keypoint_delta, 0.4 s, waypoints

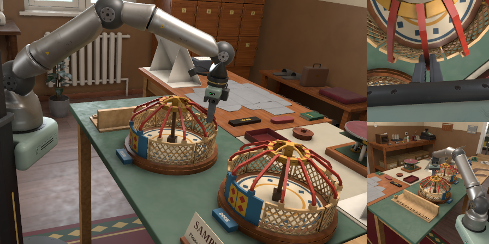R 137 458 1126, -4 100 2, 28 -1 96, 6. Base. Camera 596, 4 39 92, 100 -10 0

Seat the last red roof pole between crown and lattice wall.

R500510500502500506498500494 B500500500
